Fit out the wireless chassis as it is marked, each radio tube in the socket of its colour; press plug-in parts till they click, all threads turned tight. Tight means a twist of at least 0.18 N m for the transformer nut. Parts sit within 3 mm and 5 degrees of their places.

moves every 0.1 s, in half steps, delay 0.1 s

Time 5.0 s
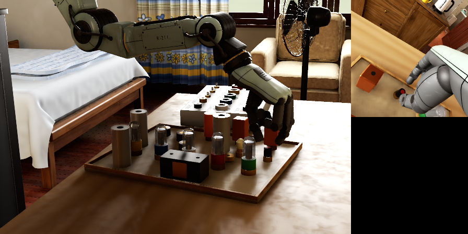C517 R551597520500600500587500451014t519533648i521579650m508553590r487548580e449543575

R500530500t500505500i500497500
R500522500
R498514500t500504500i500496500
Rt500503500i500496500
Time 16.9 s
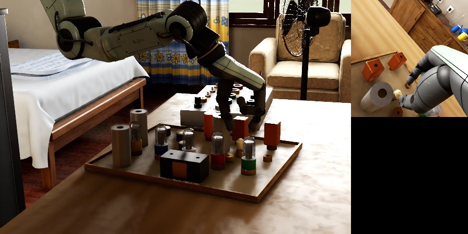C517 R537591527500600500600500504016t519532649i521580650m508552589r487549580e440547573

R498536502
R498540500t500503500i500499500
R498534500t500506500i500496500
R498526500
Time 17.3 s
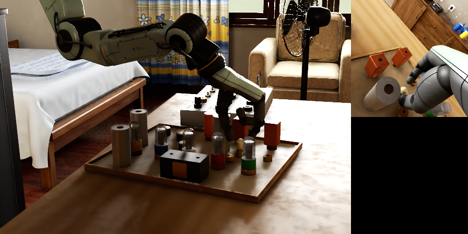C517 R537598527500600500600500504015t519532649i521580650m508552589r487549580e439548574

R500514500t500505500i500496500
Rt500505500i500496500
Rt500505500i501496500
Rt500501500i500499500
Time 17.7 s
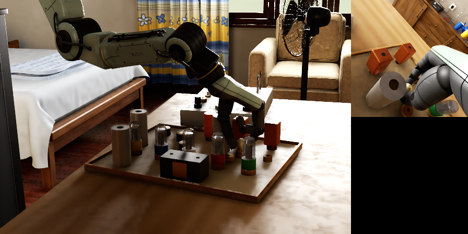C517 R536601527500600500600500504006t519538649i521575650m508552589r487549580e439548574

Rt501505498i501495498m500500499r500500498
Rt501510497i501490497m500500496r500500496
R500496502t502513496i502488496
R500480502t501512496m500500496r500500496
